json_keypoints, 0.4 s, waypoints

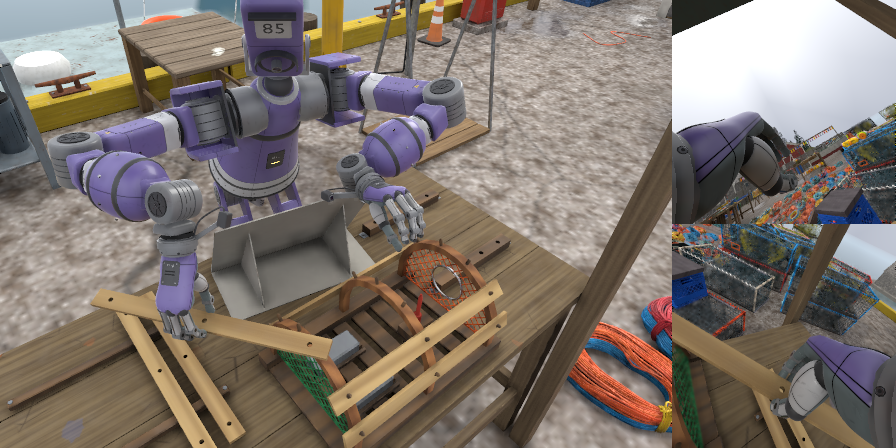R 545 -370 269, 1 27 -96, 70 -69 -19, 31, tips 15 24 124, 21 71 125, 4 70 125, -12 70 122. L 618 1 357, 86 -9 -51, -51 0 -86, 28, tips 15 -25 124, 21 -68 125, 4 -69 125, -13 -69 122. Base. Camera 1137 -460 962, -65 40 -64, 50 86 2
{"right": {"points": [544.3, -401.5, 385.0, 527.2, -352.0, 274.0, 563.0, -387.2, 264.6], "thumb": [15.2, 24.4, 124.4], "index": [20.9, 70.5, 125.4], "middle": [3.7, 70.4, 125.0], "ring": [-12.1, 70.1, 121.9]}, "left": {"points": [515.7, 11.8, 417.6, 606.1, 1.4, 335.8, 630.8, 1.4, 377.4], "thumb": [15.0, -25.1, 124.5], "index": [20.7, -68.3, 125.3], "middle": [3.6, -68.7, 125.1], "ring": [-12.7, -69.3, 121.6]}, "base": [0.0, 0.0, 0.000]}

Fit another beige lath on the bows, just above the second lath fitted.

{"right": {"points": [632.7, -277.6, 454.8, 595.8, -244.7, 344.0, 627.1, -260.4, 334.8], "thumb": [14.9, 41.4, 120.3], "index": [20.3, 60.9, 123.3], "middle": [3.9, 65.0, 123.3], "ring": [-12.6, 67.8, 121.3]}, "left": {"points": [493.0, -27.2, 429.9, 591.9, -47.9, 360.8, 610.8, -49.0, 405.1], "thumb": [15.1, -24.8, 124.5], "index": [20.7, -68.3, 125.6], "middle": [3.6, -68.9, 125.1], "ring": [-12.8, -70.1, 121.6]}, "base": [0.1, -0.2, 0.000]}
